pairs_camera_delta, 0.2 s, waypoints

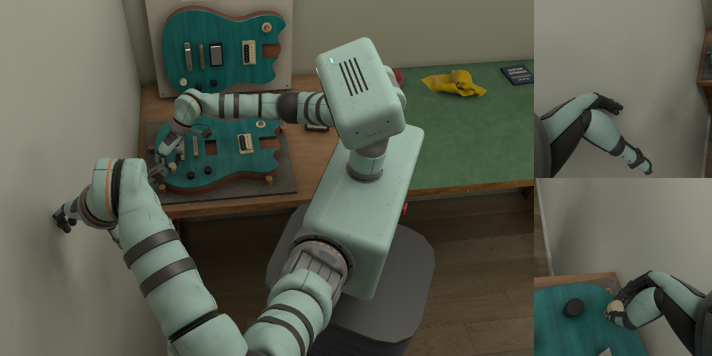R -284 -39 1525, -1 64 77, -79 47 -40, 15, tips 14 23 104, 19 52 105, 4 51 105. L -271 88 809, -2 64 77, 92 31 -24, 81, tips 13 10 103, 18 -89 104, 4 -90 105. Base. Camera 1223, 2 -65 -76

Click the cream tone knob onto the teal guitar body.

R: position x=+1 y=+0 z=+1 grip=-15 thumb thumb_x=+2 thumb_y=+21 thumb_z=-7 index index_x=-2 index_y=-15 index_z=-6 middle middle_x=+0 middle_y=-4 middle_z=-2 | L: position x=+0 y=+0 z=+0 rotation rx=+0.0 ry=-0.1 rz=+0.1 middle middle_x=+0 middle_y=+0 middle_z=+0 | base forward=+0 left=+0 turn_left=+0.0
